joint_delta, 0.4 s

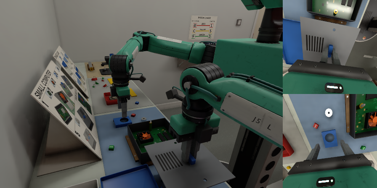R joints 102 39 -104 101 -82 82 -119, 588 -178 68, -1 0 -100, 2 100 0, 72. L joints 88 46 -79 118 93 -99 -19, 497 184 107, 0 0 -100, -100 1 0, 13. Torso joints 507. Base. Camera 735 456 430, -32 -86 -40, -94 34 1

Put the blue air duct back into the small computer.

R496500499500495497498501 L501500500500500500500487 B500500500
